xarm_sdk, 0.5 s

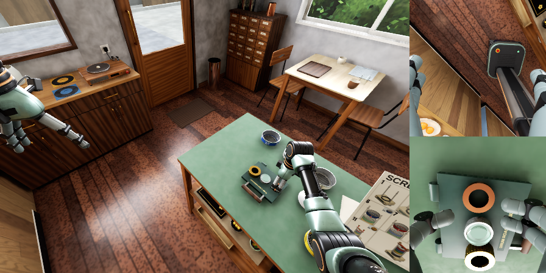R 522 -351 59, 0 0 -100, -76 65 0, 52, tips 0 -35 132, 12 33 133, -12 34 133. L 410 361 472, 0 0 -100, 0 -100 0, 126, tips 0 75 145, 12 -74 147, -12 -74 147. Base. Camera 133 -1 782, 69 -1 -72, -2 -100 0
right.set_servo_cartesian([522.0, -350.6, 59.4, 179.8, 0.2, -130.6])
right.set_gripper_position(348)
right.move_thumb(0.0, -35.0, 132.2)
right.move_index(11.5, 33.4, 132.8)
right.move_middle(-11.5, 34.0, 133.1)
left.set_servo_cartesian([410.5, 361.3, 472.1, 179.9, 0.1, 0.0])
left.set_gripper_position(850)
left.move_thumb(0.0, 75.1, 145.4)
left.move_index(11.5, -74.1, 146.5)
left.move_middle(-11.5, -74.1, 146.5)
base.move(0.0, 0.0, 0.0)

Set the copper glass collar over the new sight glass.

right.set_servo_cartesian([521.3, -349.7, 33.5, 179.8, 0.1, -130.6])
right.set_gripper_position(346)
right.move_thumb(0.0, -34.8, 132.2)
right.move_index(11.5, 33.7, 132.9)
right.move_middle(-11.5, 33.8, 132.7)
left.set_servo_cartesian([410.8, 361.7, 471.8, 179.8, 0.2, 0.0])
base.move(0.1, 0.0, 0.0)
